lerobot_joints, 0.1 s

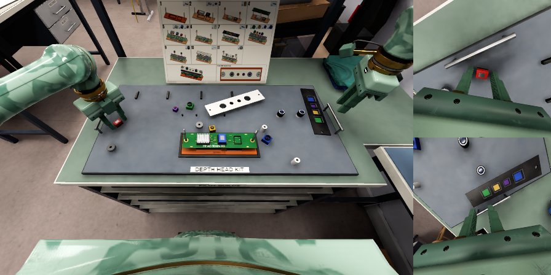R joints 115 68 -106 99 -117 103 -72, 496 -397 113, 0 1 -100, 94 -34 0, 25. L joints 73 55 -66 103 112 -114 -46, 500 301 30, 0 0 -100, 79 -61 0, 38. Torso joints 254. Base. Head 0 58. Camera 171 0 454, 53 0 -85, 0 -100 0
{"right_j1.pos": 115.2, "right_j2.pos": 67.8, "right_j3.pos": -106.1, "right_j4.pos": 99.0, "right_j5.pos": -116.9, "right_j6.pos": 103.1, "right_j7.pos": -72.0, "right_grip.pos": 23, "left_j1.pos": 73.0, "left_j2.pos": 55.0, "left_j3.pos": -66.1, "left_j4.pos": 103.2, "left_j5.pos": 112.2, "left_j6.pos": -114.4, "left_j7.pos": -45.8, "left_grip.pos": 34, "t1.pos": 254.3, "forward.pos": 0.0, "left.pos": 0.0, "turn_left.pos": 0.0, "pan.pos": 0.0, "tilt.pos": 58.0}

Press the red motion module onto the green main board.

{"right_j1.pos": 115.2, "right_j2.pos": 67.8, "right_j3.pos": -106.1, "right_j4.pos": 99.0, "right_j5.pos": -116.9, "right_j6.pos": 103.1, "right_j7.pos": -72.0, "right_grip.pos": 23, "left_j1.pos": 73.1, "left_j2.pos": 55.0, "left_j3.pos": -66.1, "left_j4.pos": 103.1, "left_j5.pos": 112.4, "left_j6.pos": -114.5, "left_j7.pos": -45.7, "left_grip.pos": 0, "t1.pos": 254.2, "forward.pos": 0.0, "left.pos": 0.0, "turn_left.pos": 0.0, "pan.pos": -0.1, "tilt.pos": 57.9}
